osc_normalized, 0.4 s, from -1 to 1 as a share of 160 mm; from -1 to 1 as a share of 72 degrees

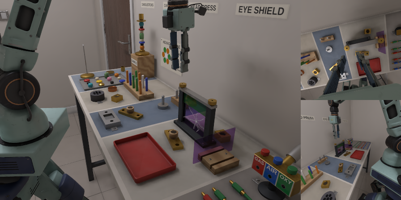R 511 176 246, 7 0 -100, 45 -89 3, 42. Base. Camera 399 -592 461, 1 91 -41, 100 -2 -1

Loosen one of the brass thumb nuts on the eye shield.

[0.049, 0.088, -0.025, -0.003, 0.047, -0.051, 0.40, 0.000, 0.000, 0.000]
